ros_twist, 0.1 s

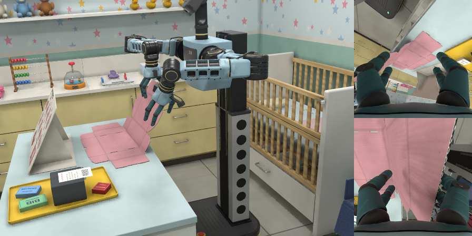R 311 -1 1035, 0 0 -100, -100 -9 0, 81, tips 19 -49 131, 19 48 131, -19 49 131, -19 -49 131. L 379 332 1038, 17 -47 -86, 78 60 -17, 92, tips 18 55 131, 19 -54 131, -19 -55 131, -19 54 132. Base. Camera 701 1657 1481, -27 -91 -32, -95 31 -5

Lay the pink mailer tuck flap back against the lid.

right_twist: {linear: {x: 0.000, y: 0.000, z: 0.000}, angular: {x: 0.00, y: 0.00, z: 0.00}}
right_gripper: {position: 0.079}
right_thumb: {thumb_x: 0.000, thumb_y: 0.018, thumb_z: 0.004}
right_index: {index_x: 0.000, index_y: -0.027, index_z: 0.001}
right_middle: {middle_x: 0.000, middle_y: -0.029, middle_z: 0.001}
right_ring: {ring_x: 0.000, ring_y: 0.026, ring_z: -0.003}
left_twist: {linear: {x: 0.000, y: 0.000, z: 0.000}, angular: {x: 0.00, y: 0.00, z: 0.00}}
left_gripper: {position: 0.093}
left_thumb: {thumb_x: 0.000, thumb_y: 0.000, thumb_z: 0.000}
left_index: {index_x: 0.000, index_y: 0.000, index_z: 0.000}
left_middle: {middle_x: 0.000, middle_y: 0.000, middle_z: 0.000}
left_ring: {ring_x: 0.000, ring_y: 0.000, ring_z: 0.000}
cmd_vel: {linear: {x: 0.000, y: 0.000}, angular: {z: 0.00}}
